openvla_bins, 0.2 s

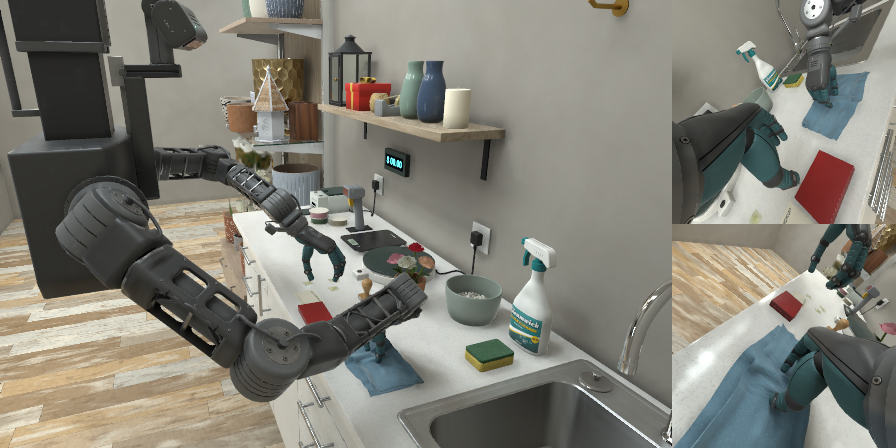R 85 302 1101, 1 94 33, -42 -30 86, 25, tips 15 16 124, 15 68 126, 6 43 74, -10 40 66. L -34 140 1238, 10 95 31, -97 1 25, 52, tips 15 -13 124, 21 -81 125, 4 -80 126, -13 -81 121. Base. Camera 1571, 0 -94 -33

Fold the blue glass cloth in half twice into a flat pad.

128 128 128 128 128 128 58 128 128 128 128 125 128 128 128 128 128 128 128 128 128 128 128 128 128 139 128 128 128 128 128 128 128 128 128 128 128 128 128 128 128
